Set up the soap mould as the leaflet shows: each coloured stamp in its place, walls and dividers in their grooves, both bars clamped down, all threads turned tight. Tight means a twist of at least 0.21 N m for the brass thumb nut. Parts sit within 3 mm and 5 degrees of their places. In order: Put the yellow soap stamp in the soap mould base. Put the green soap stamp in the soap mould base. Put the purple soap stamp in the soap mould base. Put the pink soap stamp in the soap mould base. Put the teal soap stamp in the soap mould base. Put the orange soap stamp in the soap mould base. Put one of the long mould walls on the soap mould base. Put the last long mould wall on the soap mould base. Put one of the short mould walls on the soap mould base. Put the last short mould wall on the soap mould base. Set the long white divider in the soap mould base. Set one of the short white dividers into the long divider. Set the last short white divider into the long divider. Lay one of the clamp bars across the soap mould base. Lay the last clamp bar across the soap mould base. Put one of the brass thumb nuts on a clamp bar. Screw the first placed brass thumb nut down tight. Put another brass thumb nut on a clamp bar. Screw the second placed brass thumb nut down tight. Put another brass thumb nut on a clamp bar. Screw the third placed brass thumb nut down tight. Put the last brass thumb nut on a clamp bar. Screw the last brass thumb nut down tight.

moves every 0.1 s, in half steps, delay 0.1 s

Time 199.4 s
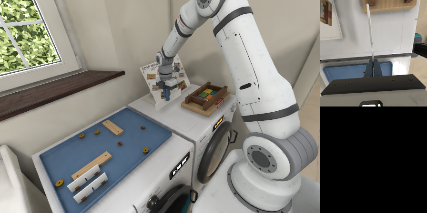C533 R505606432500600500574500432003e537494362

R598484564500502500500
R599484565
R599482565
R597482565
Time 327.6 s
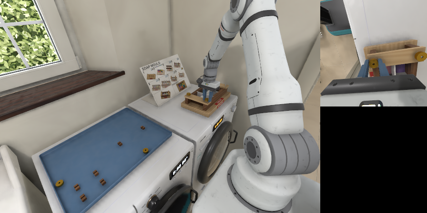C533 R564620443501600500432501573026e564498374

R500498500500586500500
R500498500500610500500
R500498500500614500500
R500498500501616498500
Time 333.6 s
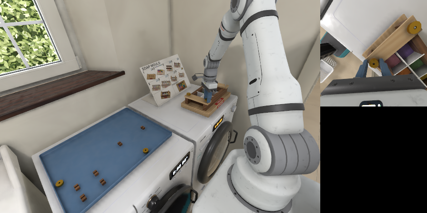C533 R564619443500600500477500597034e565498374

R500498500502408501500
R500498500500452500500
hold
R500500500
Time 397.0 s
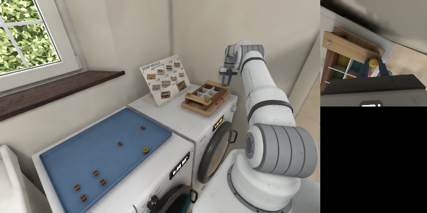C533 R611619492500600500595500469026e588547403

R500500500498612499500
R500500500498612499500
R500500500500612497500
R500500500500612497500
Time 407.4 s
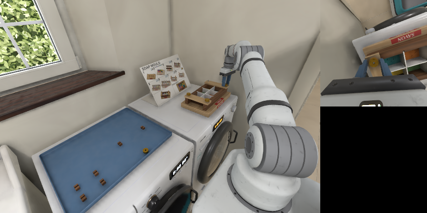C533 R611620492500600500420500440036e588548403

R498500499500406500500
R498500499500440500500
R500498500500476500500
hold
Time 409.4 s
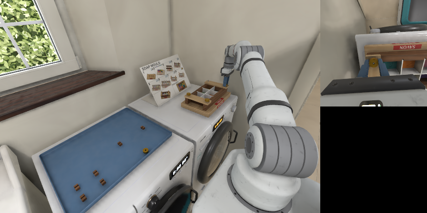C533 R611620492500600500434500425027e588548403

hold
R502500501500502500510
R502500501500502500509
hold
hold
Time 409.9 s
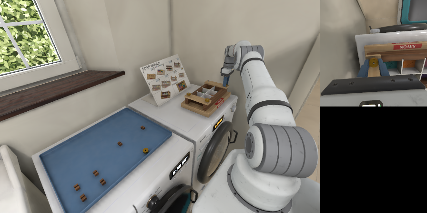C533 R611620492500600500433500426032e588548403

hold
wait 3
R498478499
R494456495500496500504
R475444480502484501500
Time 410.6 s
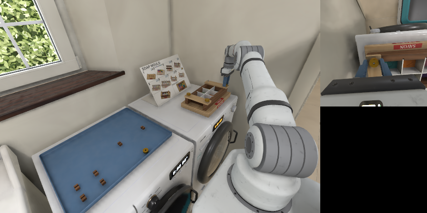C533 R611619492500600500433500426036e588548403

R456450459500472500500
R435468440500458500500
R421490426500448500500
R412506418499442502500
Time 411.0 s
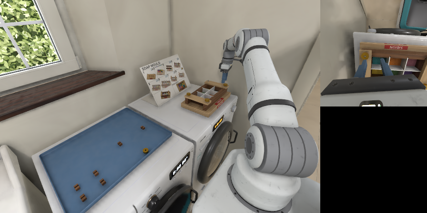C533 R603609485500600500447500415040e584529397

R410508417499442502500
R410510417499442502500
R410510417500442500500
R410510417500440500500
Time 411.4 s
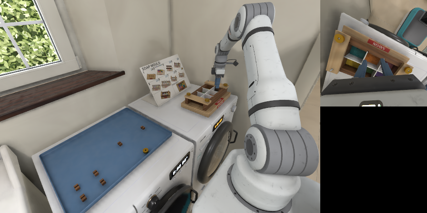C533 R585611469500600500485500401040e574511386

R410510417499440502500
R409510419499442502500
R409510419499442502500
R410510417497442500500
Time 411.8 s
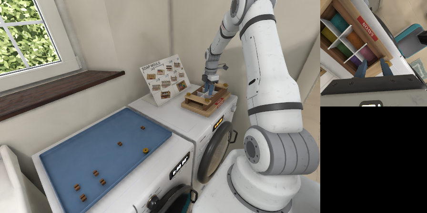C533 R566613453500600501527501404040e565501377

R410510417497440500500
R410510417500440500500
R409510419500442500500
R412510418499442502500
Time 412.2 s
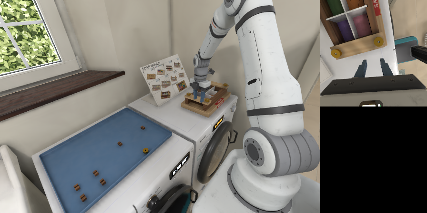C533 R548616436501600500564500423040e557494368

R410510420499442502500
R412510418499442502500
R410508417499440502500
R410510420499440502500
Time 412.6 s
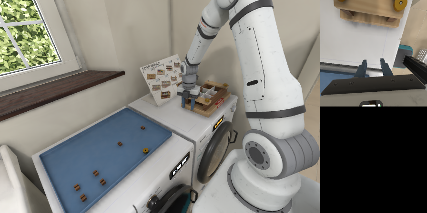C533 R529618420500600501589500455040e548490360

R410510420499442502500
R410510420499442502500
R410510420499442502500
R410510420499442502500
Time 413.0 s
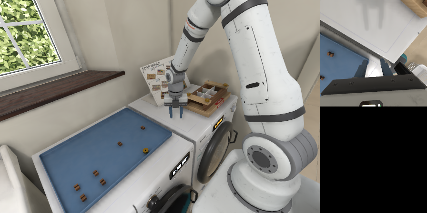C533 R511620404500600500600500495040e539488353

R409510419499440502500
R409510419499440502500
R410512420500442500500
R415512424500444500500
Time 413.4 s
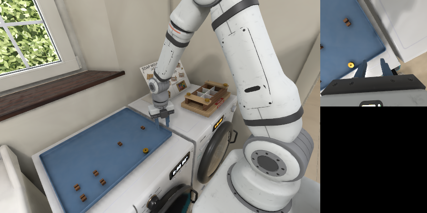C533 R492622387500600500593500536040e530489347

R418514429499448502500
R434524442499458502500
R450534457499468502500
R472542477499482502500
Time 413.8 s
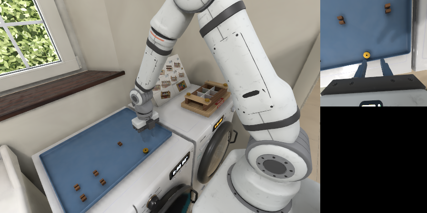C533 R476625373500600501574499567040e520491341

R489542491
R498528499
hold
R500500500500500500500
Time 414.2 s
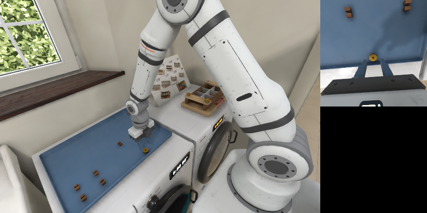C533 R473633370500600500569500573040e513495343

hold
hold
R499512502500502500500
R496524502
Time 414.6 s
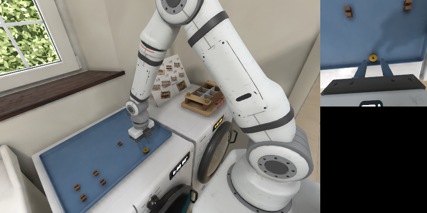C533 R472633370500600500568500573040e513496343

R496532502500502500500
R499532502
R501526498
R501522498
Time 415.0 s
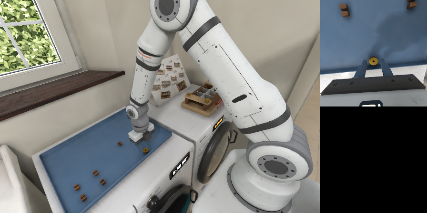C533 R472639370500600500569500572040e510499345

R500512500
hold
hold
R501500498500500500460
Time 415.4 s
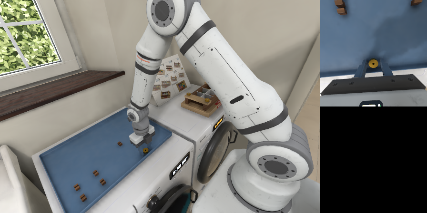C533 R472642370500600500569500572040e508501346

hold
R500500500
hold
hold
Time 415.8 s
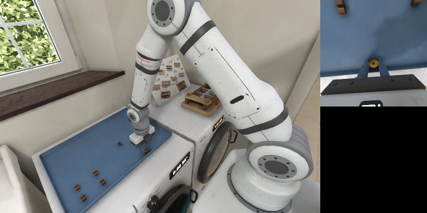C533 R472642370500600500569500572027e508501346

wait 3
R500482500
R500462500
R500440500
R501428496
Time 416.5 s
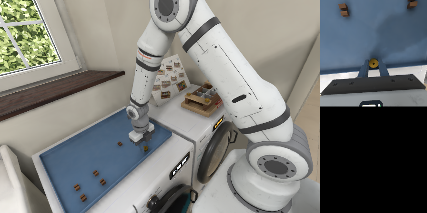C533 R472637370500600500569500572027e510499345

R499422489
R500424477
R501432460
R503438446
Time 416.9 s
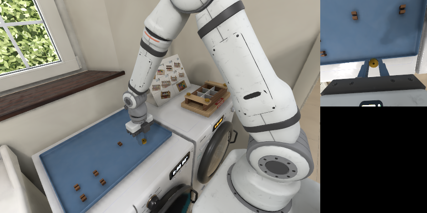C533 R472622367500600500569500572027e519490338

R502444434
R502450434
R501462444
R500474462
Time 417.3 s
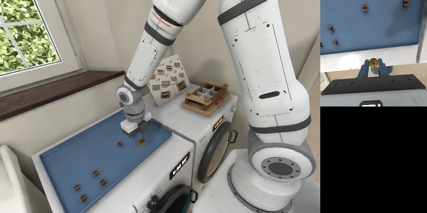C533 R472611354500600501569500572027e527484328

R501486480
hold
hold
R500500500
hold
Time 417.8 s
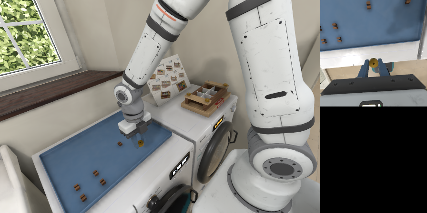C533 R472609350500600500569500572027e530482324

B497500495
B487500482
B473501462
R504498498 B462501442
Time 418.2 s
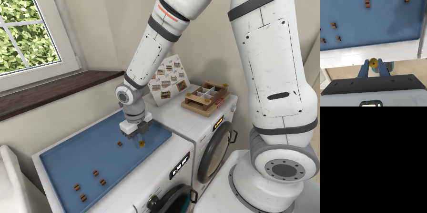C533 R475609350500600500571500571027e532482323

B457501431
R502500504 B457501424
B464501425
B477500439
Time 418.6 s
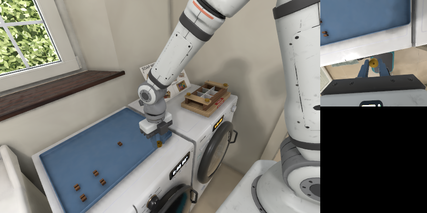C533 R493609349500600500579500562027e545482316

B491500457
R496504505 B499502471
B501503472
B501502464
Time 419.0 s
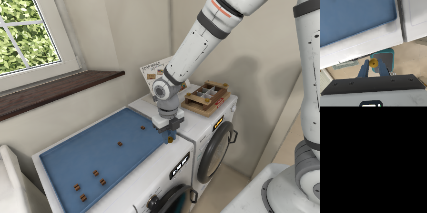C533 R502609354500600500584500555027e552482316

B501502454
B501502443
B501501431
B502501420
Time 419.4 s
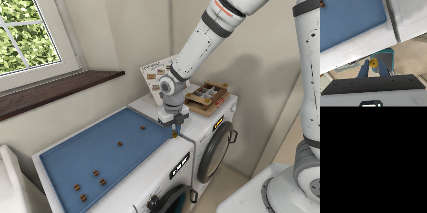C533 R508609361500600500588500548027e555482319

R502500501 B502500409
R502498501 B502499399
B503498390
R503500503500502500500 B504497384
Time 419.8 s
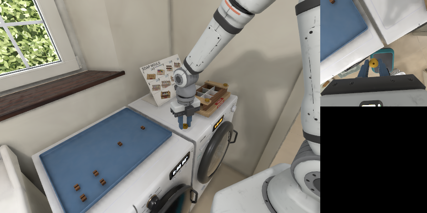C533 R522608375500600500595500532027e560482324

B503497378
B502496377
B503493379
R503500503 B502492378
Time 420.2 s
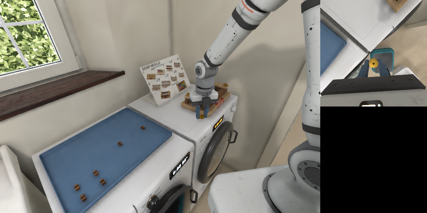C533 R544609390500600500600500508027e570482332

B502490376
B502488381
B502487386
B501486392
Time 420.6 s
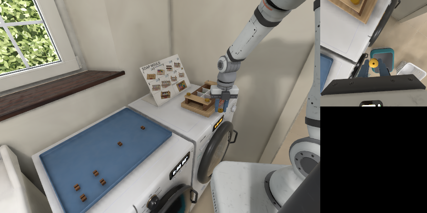C533 R570609400500600500599500484027e581482337

B502483402
B502481417
B499482430
R490498497 B499480438
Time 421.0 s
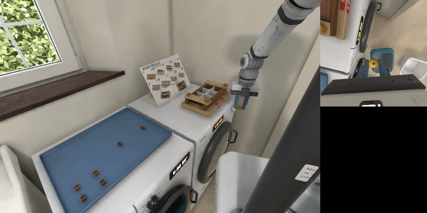C533 R595609403500600500593500463027e591482339

B499477455
B497478465
R494498498500498500500 B496477473
B499476484
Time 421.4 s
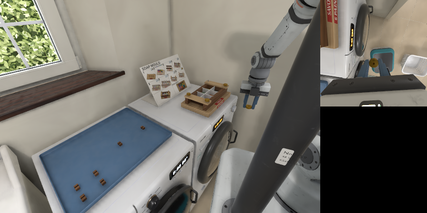C533 R604609403500600500589500454027e597482340

B505475489
B514476495
B524476504
R499500502 B533477510
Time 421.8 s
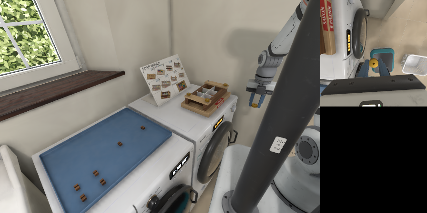C533 R613609406500600500587500451027e601482343

B539478511
B543479510
B544479510
B543479510
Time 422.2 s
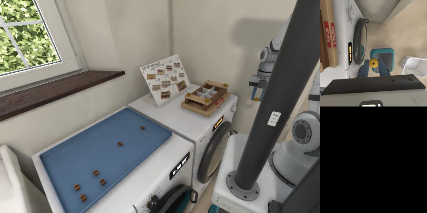C533 R624609421500600500586500449027e611482357

B539480511
B532480512
B523480514
B513479515
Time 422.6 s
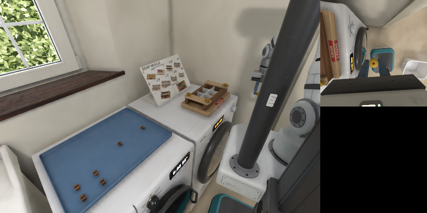C533 R634609435500600500585500448027e620482371

hold
hold
hold
hold
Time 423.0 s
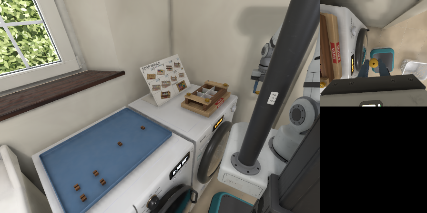C533 R634608437500600500586500449027e622482375

hold
hold
hold
hold
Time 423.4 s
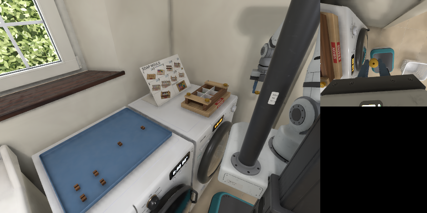C533 R633609437500600500586500449027e622482375

hold
hold
R490498515500494500500 B500500500
R478496536500488500500
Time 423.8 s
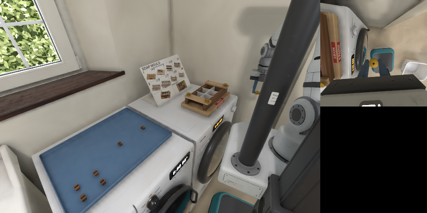C533 R633609437500600500586500450027e622482375

R464494564500480500500
R452490579500474500500
R444486588500470500500
R444490598502468501500
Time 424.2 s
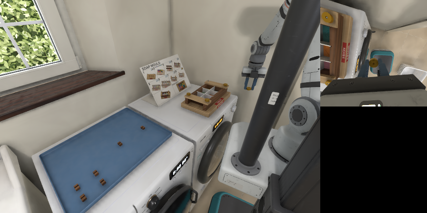C533 R625607451500600500593500463027e619485382

R442490600502468501500
R439488598502468501500
R441488599502468501500
R440490600502468501500
